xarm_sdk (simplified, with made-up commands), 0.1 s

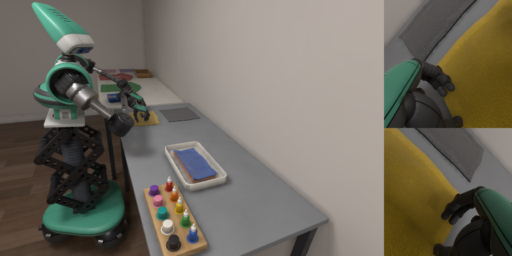R 411 2 856, 3 -1 -100, 99 10 2, 38, tips 15 21 124, 23 73 125, 6 74 126, -10 40 66, -21 39 59. L 437 214 856, 1 -1 -100, -95 33 -1, 38, tips 15 -20 124, 24 -74 125, 6 -74 126, -10 -40 66, -21 -39 59. Base. Camera 128 -1350 1446, 40 81 -43, 90 -42 5
right.set_servo_cartesian([411.0, 1.9, 856.1, 178.6, 0.9, 95.7])
right.set_gripper_position(334)
right.move_thumb(14.7, 20.5, 124.4)
right.move_index(23.3, 73.0, 125.2)
right.move_middle(6.5, 73.5, 125.5)
right.move_ring(-10.2, 40.4, 65.6)
right.move_little(-21.1, 39.5, 59.2)
left.set_servo_cartesian([436.7, 214.4, 855.8, -179.3, -0.4, -109.0])
left.set_gripper_position(339)
left.move_thumb(14.9, -20.3, 124.3)
left.move_index(23.9, -73.6, 125.4)
left.move_middle(6.3, -73.7, 125.6)
left.move_ring(-9.9, -39.9, 65.8)
left.move_little(-21.4, -38.9, 59.2)
base.move(0.0, 0.0, 0.0)

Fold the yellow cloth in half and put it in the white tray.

right.set_servo_cartesian([410.8, 1.8, 843.5, 178.6, 0.8, 95.6])
right.set_gripper_position(335)
right.move_thumb(14.9, 21.1, 124.4)
right.move_middle(6.4, 73.6, 125.5)
right.move_ring(-10.3, 40.4, 65.7)
right.move_little(-21.4, 39.7, 58.7)
left.set_servo_cartesian([436.9, 214.4, 842.6, -179.0, -0.3, -108.8])
left.move_thumb(14.7, -20.2, 124.3)
left.move_middle(6.3, -73.7, 125.5)
left.move_ring(-9.9, -39.8, 65.8)
left.move_little(-20.6, -39.1, 58.4)
base.move(0.0, 0.2, 0.0)
